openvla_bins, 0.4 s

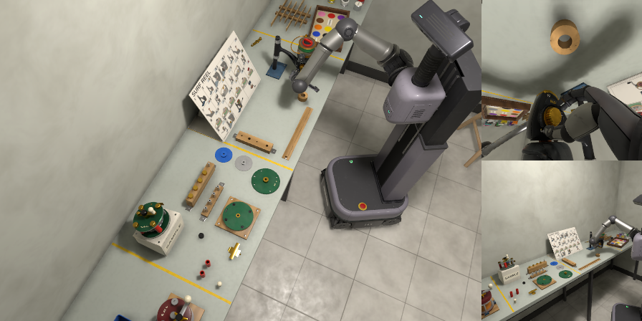R 294 -438 1864, 43 -78 45, -49 21 84, 40, tips 12 13 105, 20 65 105, 6 66 105, -8 34 55. Base. Camera 1515, 0 -50 -87

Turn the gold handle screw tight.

128 128 128 128 128 128 85 127 135 128 128 122 129 128 123 129 128 128 128 128 128 128
